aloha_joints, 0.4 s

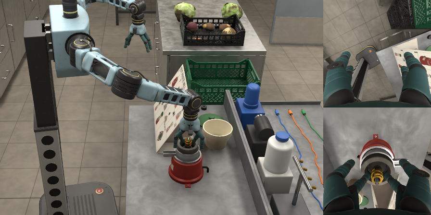R joints 87 66 -113 83 -88 64 32, 491 -410 185, 0 0 -100, -96 27 0, 96, tips 18 -56 131, 19 56 132, -19 23 134, -19 -23 134. L joints 104 72 -106 121 -89 85 13, 420 294 320, 0 0 -100, 81 -58 0, 112, tips 19 66 131, 19 -66 131, -19 -66 131, -19 66 131. Torso joints 843. Base. Camera -1 -1744 1292, 22 81 -55, 97 -25 2
[1.810, 1.252, -1.847, 2.113, -1.552, 1.491, 0.229, 1.00, 0.019, 0.066, 0.131, 0.019, -0.066, 0.131, -0.019, -0.066, 0.131, -0.019, 0.066, 0.131, 1.524, 1.159, -1.970, 1.457, -1.527, 1.112, 0.565, 0.86, 0.018, -0.056, 0.131, 0.019, 0.056, 0.132, -0.019, 0.023, 0.134, -0.019, -0.023, 0.134, 0.843, 0.000, 0.000, 0.000]

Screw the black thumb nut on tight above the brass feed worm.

[1.810, 1.253, -1.847, 2.115, -1.552, 1.491, 0.229, 1.00, 0.019, 0.066, 0.131, 0.019, -0.066, 0.131, -0.019, -0.066, 0.131, -0.019, 0.066, 0.131, 1.689, 1.250, -1.890, 1.545, -1.519, 1.347, 0.557, 0.91, 0.018, -0.057, 0.131, 0.019, 0.058, 0.132, -0.019, 0.055, 0.130, -0.019, -0.054, 0.131, 0.843, 0.000, 0.000, 0.000]
